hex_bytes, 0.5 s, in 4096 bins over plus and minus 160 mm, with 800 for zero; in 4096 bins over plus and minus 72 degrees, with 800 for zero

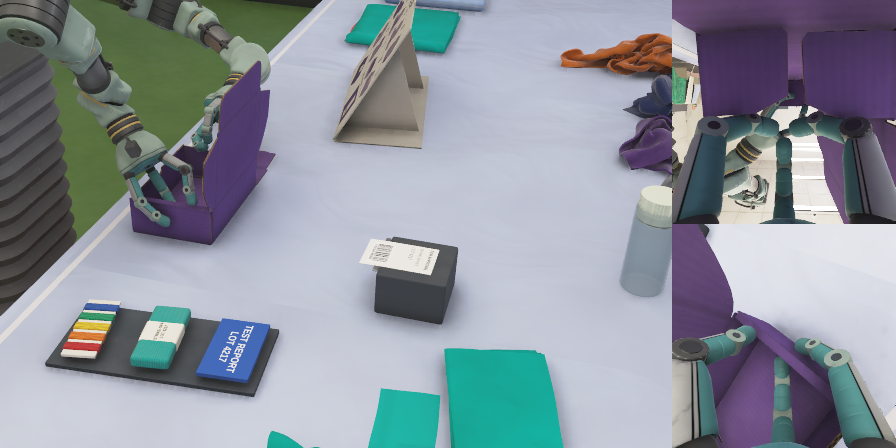R -264 802 1382, 53 74 -42, -77 63 13, 34, tips 0 -42 144, 13 16 150, -12 4 144. L -225 770 1568, -28 38 -88, 88 46 -9, 14, tips 0 15 133, 13 -7 132, -13 -7 132. Base. Camera 1656, 1 51 86, 100 -3 0

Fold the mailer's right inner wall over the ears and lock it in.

800800800800800800AFE8008517FF80C8018057A08677E37FC7FC806800800800E4F80080C7FF80C7F47FB800800800800800800
